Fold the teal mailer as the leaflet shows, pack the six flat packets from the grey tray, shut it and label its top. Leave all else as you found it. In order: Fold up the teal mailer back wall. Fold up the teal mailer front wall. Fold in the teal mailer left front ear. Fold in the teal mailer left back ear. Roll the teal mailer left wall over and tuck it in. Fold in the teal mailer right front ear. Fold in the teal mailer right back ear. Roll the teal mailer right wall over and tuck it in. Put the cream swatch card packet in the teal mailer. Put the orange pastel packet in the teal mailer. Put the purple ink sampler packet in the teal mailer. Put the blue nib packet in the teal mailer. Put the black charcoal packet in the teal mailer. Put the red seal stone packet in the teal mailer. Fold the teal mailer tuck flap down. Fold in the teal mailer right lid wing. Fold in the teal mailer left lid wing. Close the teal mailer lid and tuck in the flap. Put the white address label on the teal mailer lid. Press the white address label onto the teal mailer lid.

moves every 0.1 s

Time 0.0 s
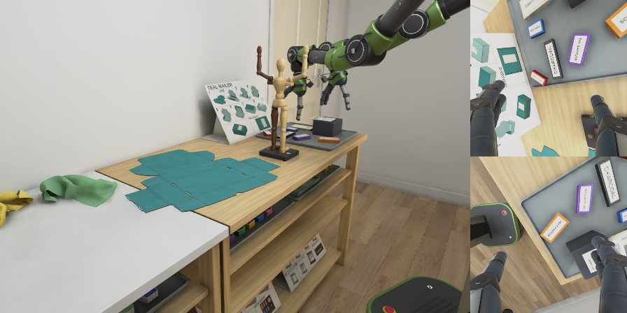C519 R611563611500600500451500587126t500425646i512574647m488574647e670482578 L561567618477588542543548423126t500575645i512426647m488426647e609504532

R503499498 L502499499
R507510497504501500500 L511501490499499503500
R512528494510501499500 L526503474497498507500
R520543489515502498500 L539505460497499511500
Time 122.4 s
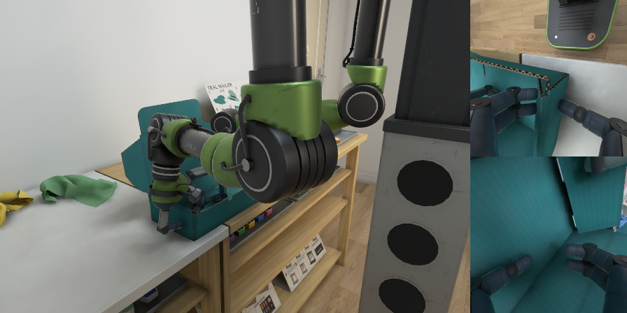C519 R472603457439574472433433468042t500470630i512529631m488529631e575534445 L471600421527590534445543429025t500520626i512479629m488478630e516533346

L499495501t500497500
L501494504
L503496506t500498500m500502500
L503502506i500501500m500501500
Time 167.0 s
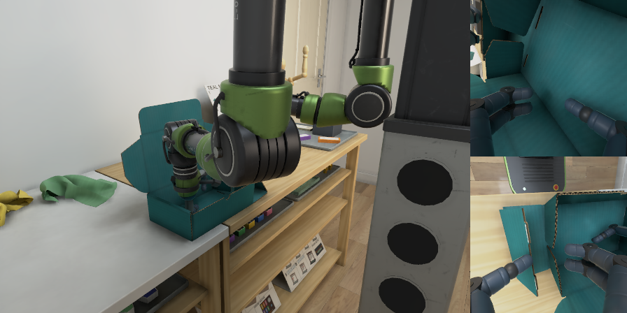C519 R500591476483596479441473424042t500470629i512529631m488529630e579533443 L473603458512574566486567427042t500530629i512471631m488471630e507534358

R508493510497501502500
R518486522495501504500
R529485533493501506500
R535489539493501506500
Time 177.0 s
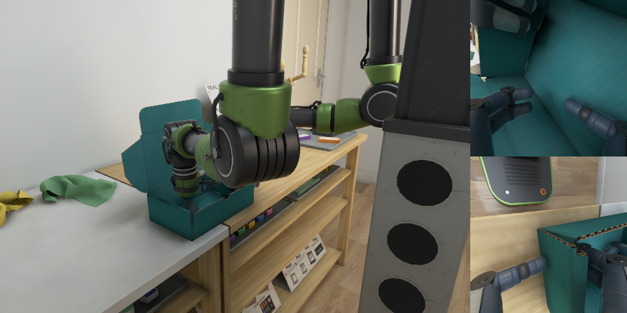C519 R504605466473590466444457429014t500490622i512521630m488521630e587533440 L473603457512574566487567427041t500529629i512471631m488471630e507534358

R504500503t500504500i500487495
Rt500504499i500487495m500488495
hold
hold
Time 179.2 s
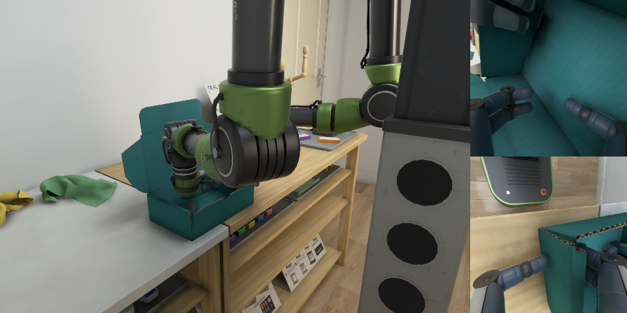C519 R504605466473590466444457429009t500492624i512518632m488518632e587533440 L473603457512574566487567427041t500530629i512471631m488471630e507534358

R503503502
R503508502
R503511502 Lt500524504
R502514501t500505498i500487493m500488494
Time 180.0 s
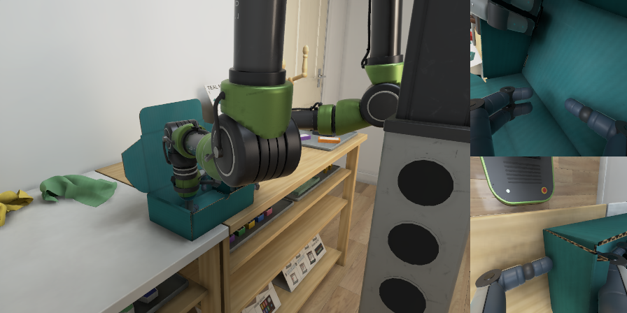C519 R505608467473590467445457429003t500496620i512516630m488516630e587532440 L473603457512574567486568428042t500530629i512471631m488471630e507533358

R501517500
hold
hold
Lt500523505
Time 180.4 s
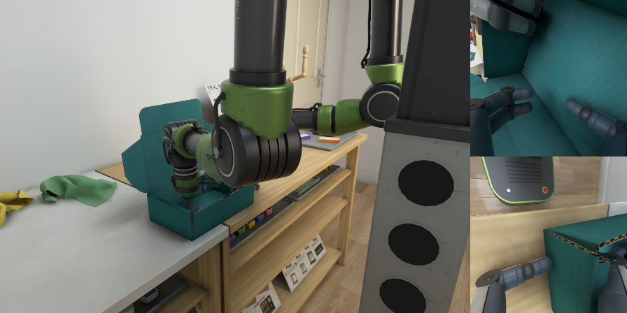C519 R504608467473591468445458428003t500496620i512516630m488516630e587533440 L473603457512574567486568428042t500530629i512471631m488471630e507534358

hold
hold
hold
hold
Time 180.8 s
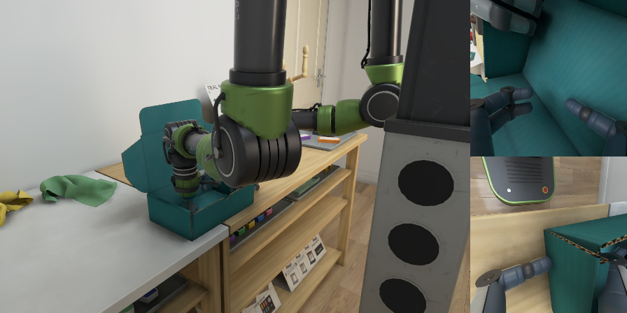C519 R504609467473591468444458428004t500496621i512516630m488516630e587533440 L473603457512574567486568428042t500530630i512471631m488471630e507534358

R502516500
R502518500 Lt500522505
hold
hold
R502518499497500500500
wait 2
R502512499t500502500i500490496m500491496
R502506499t500501500i500496499m500497499
R502501500t500499500i500501500m500501500 Lt500523504
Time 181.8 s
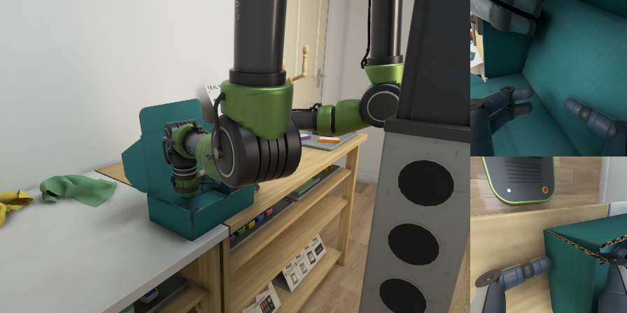C519 R504608467473591468444458428004t500495621i512516630m488516630e587533440 L473603457512574567486568428042t500530630i512471631m488471630e507534358

R502496500t500498500i500502500m500502500
R501493500t500497500i500503500m500503500
R501492500t500496501i500504500m500503500
R500492500t500483505i500512500m500512500
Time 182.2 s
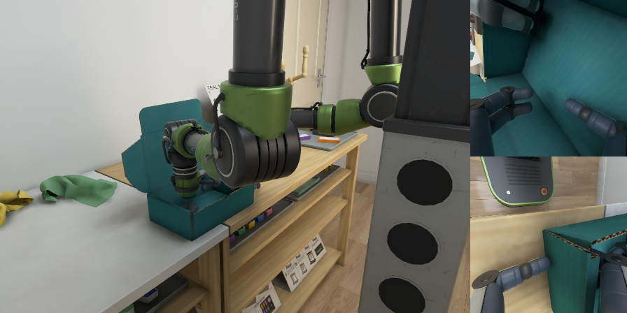C519 R505607467473590466444457429011t500492622i512520631m488520631e587533440 L473603457512574566486567427042t500530629i512471631m488471630e507534358

R499491500t500481506i500514499m500514499 L501510497
R497482500501500499500t500483506i500508500m500509500 L500505497
R495470501502500499500t500490503i500501500m500501500 L500497497
R495462500503500498500t500495502 L497484494t500521504
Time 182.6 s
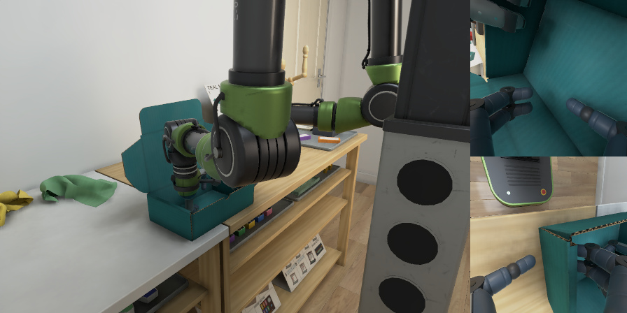C519 R505601467473591467444458429041t500473628i512531631m488531630e588533439 L473602458512574566486567427046t500534631i512471631m488471630e507534358

R495458500503500498500 L494471490
R496456500503500497500 L490460488t500510501
R499455501t500499500 L489452488502499500500t500493498
R506454505500500500500 L490451485501497500500t500486496
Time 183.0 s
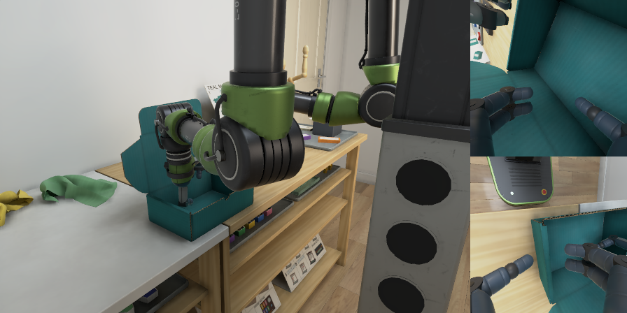C519 R503588468476592470443461428042t500471629i512529631m488529630e587533440 L471592455512573567487568428058t500546634i512471631m488471630e509534355

R514455512498501501500 L492452481500495500500t500485496
R523466525497507503500 L495455475500492500500t500490497
R531479536497514503500 L498459467500488500500
R538489543498520504500 L500471461500484500500
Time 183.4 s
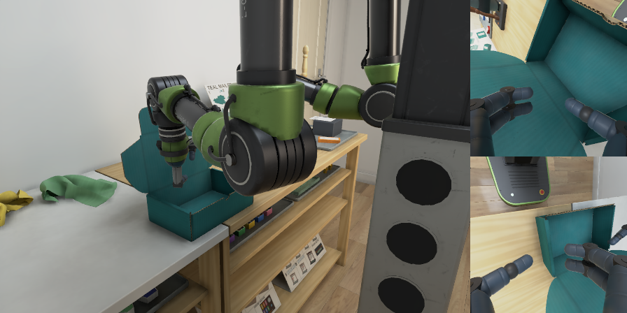C519 R509574475471591469439458433042t500470629i512529631m488529630e588532437 L468575447506573568493568427043t500531630i512471631m488471630e512533350

R542492545498522504500 L502483457500482500500
R546492545497523505500 L503492455499480500500
R548492543497523505500 L503494454499480500500
R551492540497523505500 L504493455499480500500
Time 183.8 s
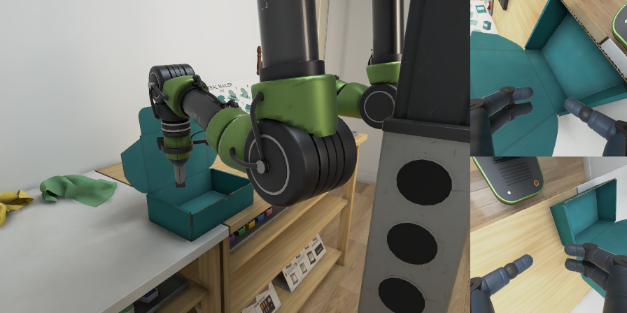C519 R522571488460588474428453449042t500470629i512529631m488529630e586532430 L468570434493574567507568427042t500530630i512471631m488471630e521531339

R553492537498522505500 L505491455499480500500
R556491534498522506500 L506489455499479500500
R557490531499522506500 L506488458500480500500
R559489528499523505500 L504491470500486500500
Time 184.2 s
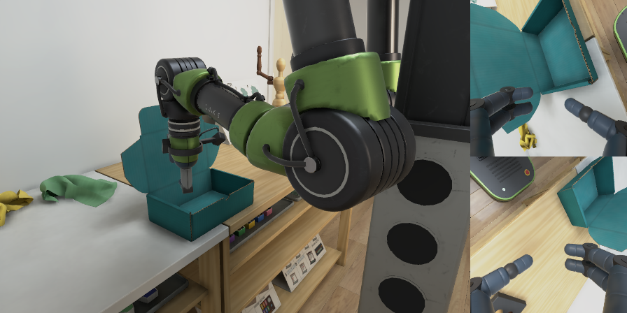C519 R542567503447583484421445474042t500470629i512529631m488529630e579531426 L469566417476574562527567431042t500530630i512471631m488471630e531526328

R559488524499523505500
R560488521500523504500 L501499495
R559487518500523503500
R558486514501523502500
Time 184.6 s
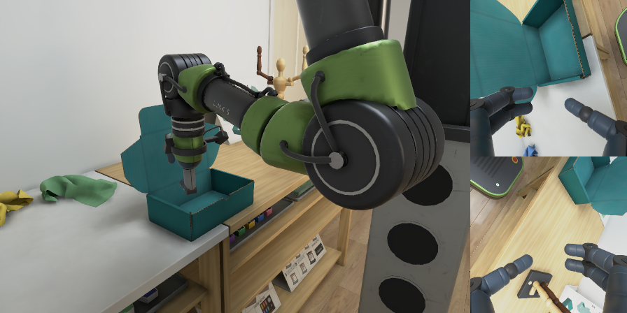C519 R561562510440580499420440495042t500470629i512529631m488529630e572532428 L470565413472574561531567433042t500530630i512471631m488471630e534524325

R557484511503523501500
R556483508505523499500
R551483505506522498500
R535488503504516498500
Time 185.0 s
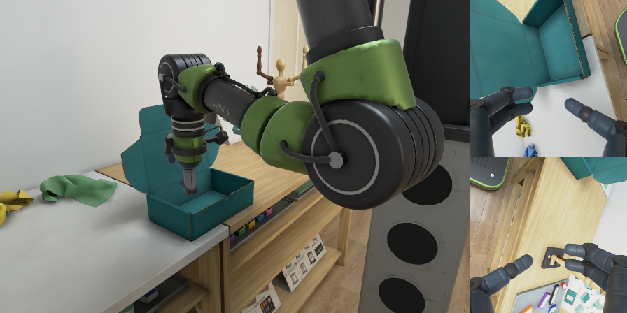C519 R578557514441579516422439512042t500470629i512529631m488529630e568532432 L470565413472574561531567433042t500530630i512471631m488471630e534524325

hold
R506498501
hold
hold
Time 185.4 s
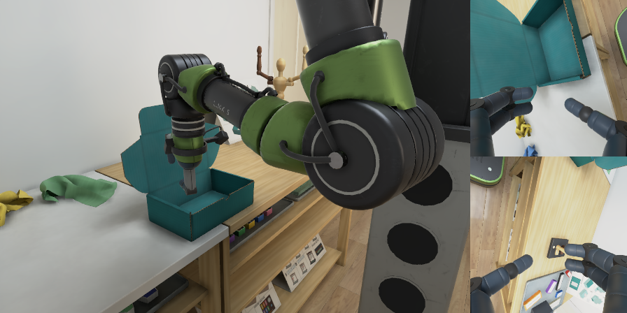C519 R585555515444579524423439519042t500470629i512529631m488529630e568533432 L470565413472574561531567432042t500530630i512471631m488471630e534524325

hold
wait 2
R501500500 L500500498
R501499500
hold
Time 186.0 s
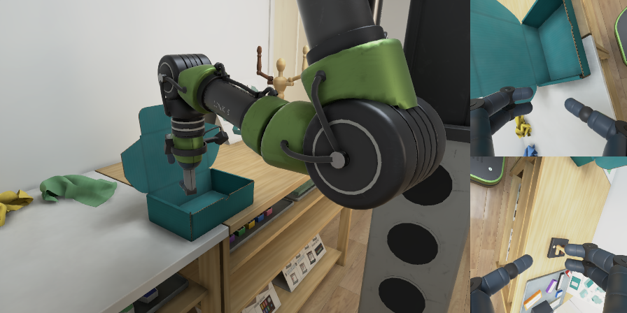C519 R585555515444579524423439519042t500470629i512529631m488529630e568533433 L470565413472574561531567433042t500530630i512471631m488471630e534524325

hold
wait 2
Lt500506506i500495506m500494506
Lt500520514i500481514m500481514
Lt500535516i500465516m500465516
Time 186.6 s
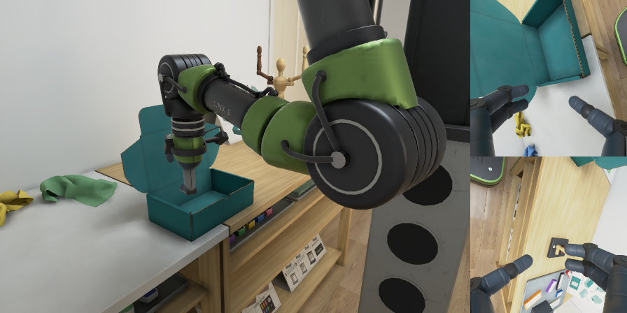C519 R585555515444579524423439519042t500470629i512529631m488529630e568533433 L470565412472574561531567433068t500543640i512459641m488458641e535524325

Lt500534510i500463509m500463509
hold
Lt500510500i500489499m500489499
Lt500506499
Lm500499500
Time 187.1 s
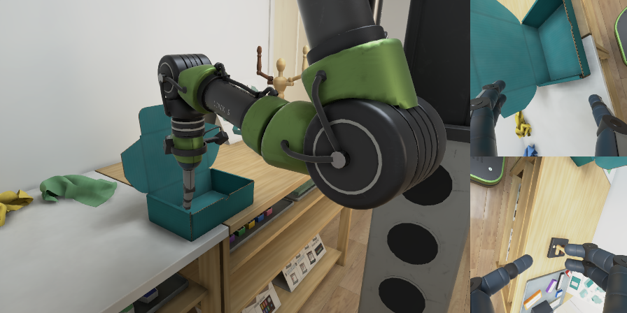C519 R585555515444579524423439519042t500470629i512529631m488529630e568533433 L470565413472574561531567432126t500574646i512426647m488426646e535524325

hold
B500497500
B500492500
B500485500
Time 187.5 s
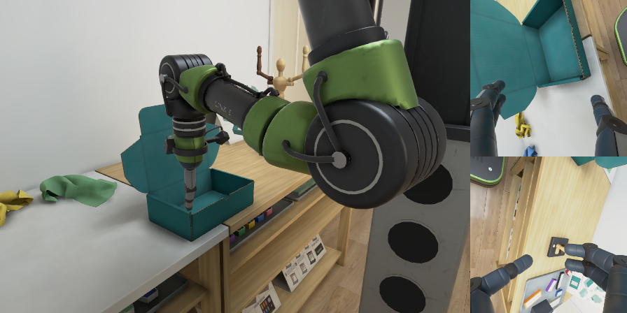C519 R586555516444579525422440518042t500470629i512529631m488529630e569533434 L470565414472574561531567433126t500575646i512426647m488426646e535524326

B499479500
B499474500
B499469500
B499463500
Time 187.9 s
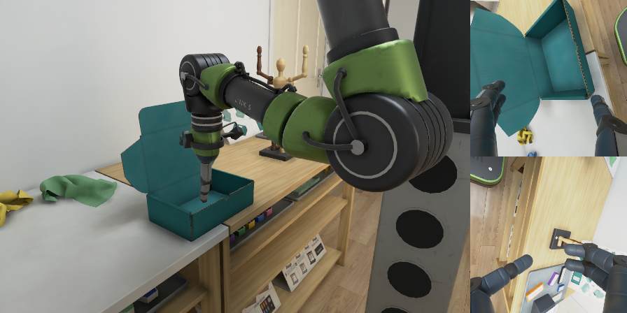C519 R593555524444579525423440519042t500470629i512529631m488529630e576533442 L477565422472574561531567433126t500575646i512426647m488426646e542524335

B499458500
B499453500
B499449500
B499445500
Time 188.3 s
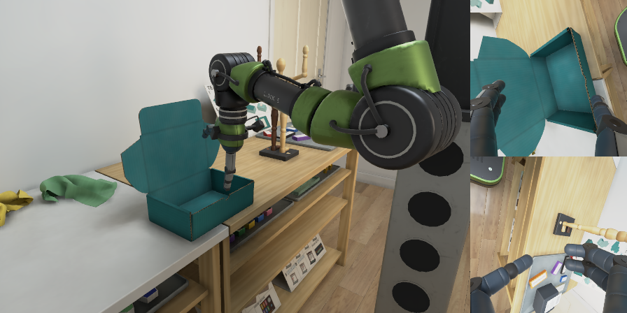C519 R605555540444579525422440518042t500470629i512529631m488529630e588533458 L489565437472574561531567433126t500575646i512426647m488426646e555524350

B499442500
B499439500
B499436499
B498434499
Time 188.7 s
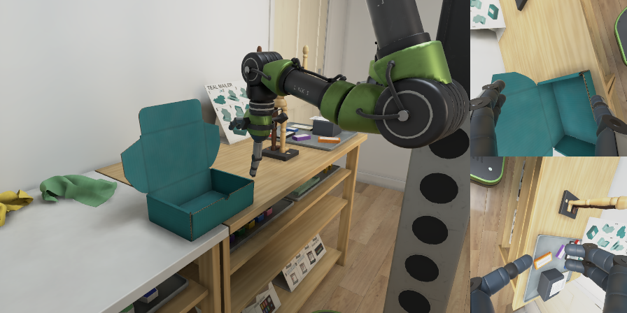C519 R624555563444579525423440519042t500470629i512529631m488529630e604533479 L508565461472574561531567433126t500575646i512426647m488426646e571524371

B498432500
B498431500
B499431500
B499431500
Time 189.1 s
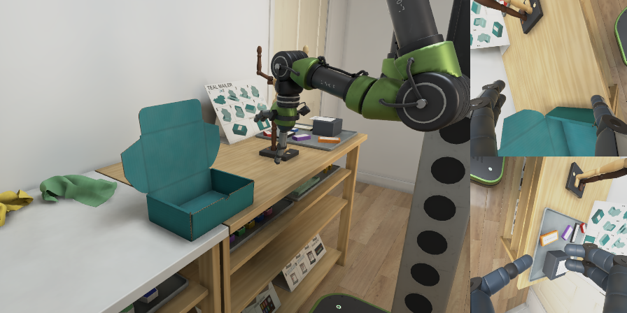C519 R640555584444579524423439519042t500470629i512529631m488529630e623533502 L525565482472574561531567432126t500575646i512426647m488426646e589524394

B498431500
B498432500
B499434500
B499436500
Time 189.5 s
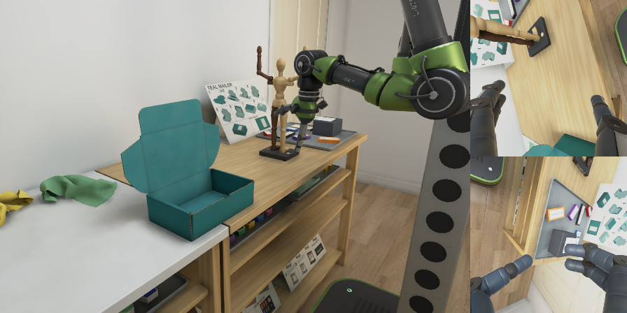C519 R659555607444579524423439519042t500470629i512529631m488529630e641533525 L543565505472574561531567432126t500575646i512426647m488426646e608524417

B498439500
B498442500
B499445500
B499449500
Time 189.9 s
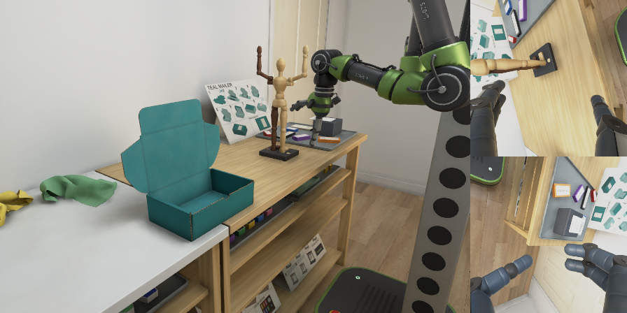C519 R675555627444579524423439519042t500470629i512529631m488529630e657533545 L559565525472574561531567432126t500575646i512426647m488426646e624524437

B499454500
B499458500
B499463500
B499468499
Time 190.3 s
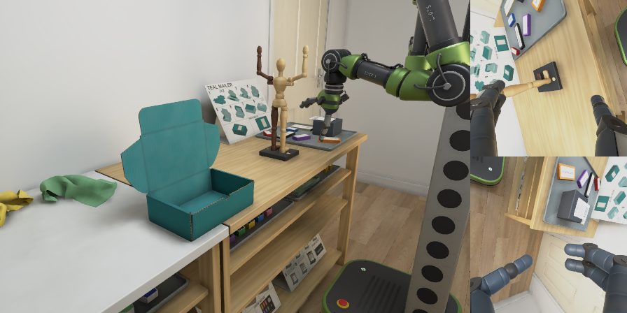C519 R687555643444579524423439519042t500470629i512529631m488529630e669533559 L572565541472574561531567432126t500575646i512426647m488426646e635524452

B500474499
B500480500
B500486500
B500491500
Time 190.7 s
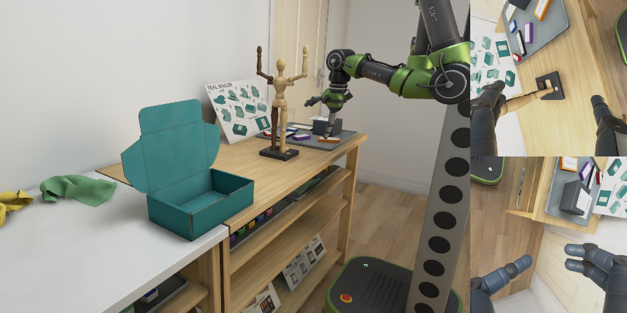C519 R692555649444579524423439519042t500470629i512529631m488529630e675533566 L577565547472574561531567432126t500575645i512426647m488426646e641524459

hold
hold
hold
hold
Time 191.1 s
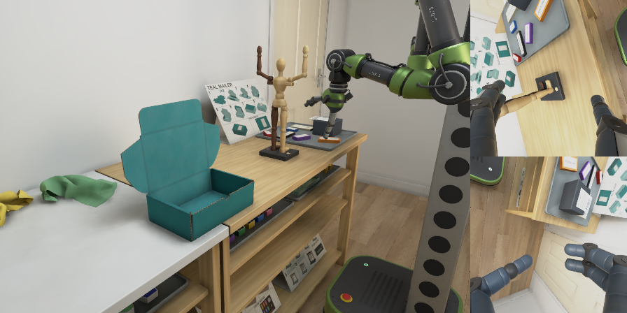C519 R692555649444579525423439519042t500470629i512529631m488529630e675533567 L577565547472574561531567432126t500575646i512426647m488426646e641524460

hold
hold
L508501520501503499500
L515502540503505498500
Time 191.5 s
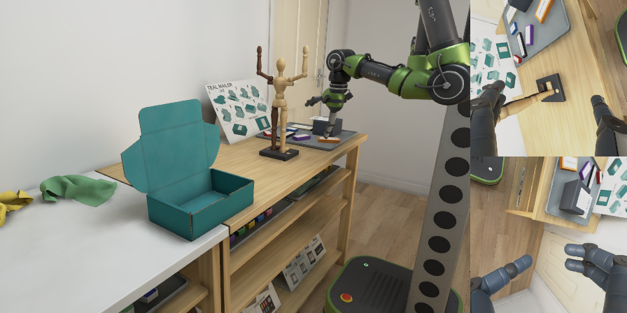C519 R693555649444579525423439519042t500470629i512529631m488529630e675533567 L578565550474574562530567432126t500575645i512426647m488426646e640524460

L520500556505505497500
L520496562506501496500
L519491563506496494500
L517486563506493493500
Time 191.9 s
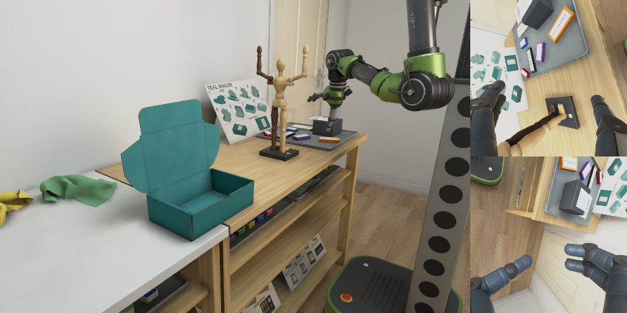C519 R692555649444579525423440519042t500470629i512529631m488529630e675533567 L584564571477571566533570437126t500575646i512426647m488426646e626529466

L516482563505489491500
L515480562505487490500
L514479562504485488500
L514478561503484487500
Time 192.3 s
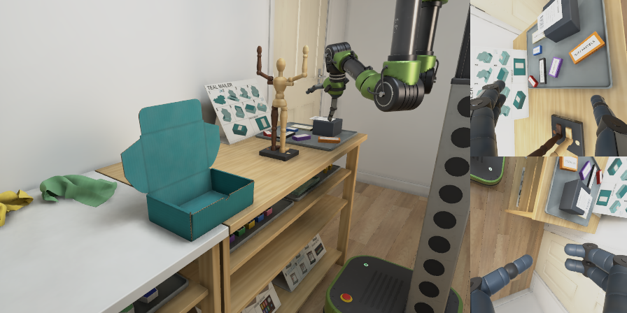C519 R692555649444579525423440519042t500470629i512529631m488529630e675533567 L589558590475570566548569446126t500575645i512426647m488426646e617533484

L513477561502483485500
L512476561500483485500
L512476561499483484500
L511476561497484483500
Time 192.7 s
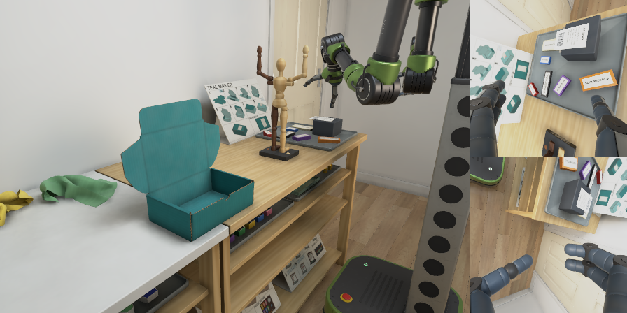C519 R692555650444579525423440519042t500470629i512529631m488529630e675533567 L593550614474575560572557460126t500575645i512426647m488426646e611532507

L511477561496486483500
L510477562495487483500
L510478562494489482500
L510479562493491482500
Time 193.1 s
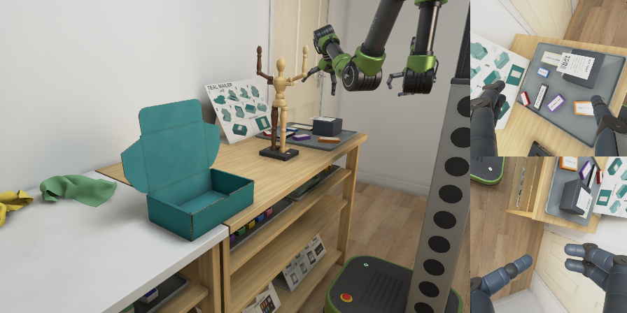C519 R692555650444579524423440519042t500470629i512529631m488529630e675533567 L597543635482584551587538469126t500575645i512426647m488426646e607525531

L509480562492494481500
L509482558492496481500
L506487541495497486500
hold
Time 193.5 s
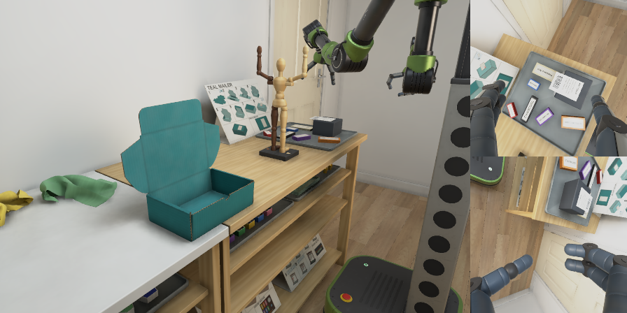C519 R692555650444579524423440519042t500470629i512529631m488529630e675533567 L600538654496590543594518471126t500575645i512426647m488426646e602511552

hold
hold
hold
hold
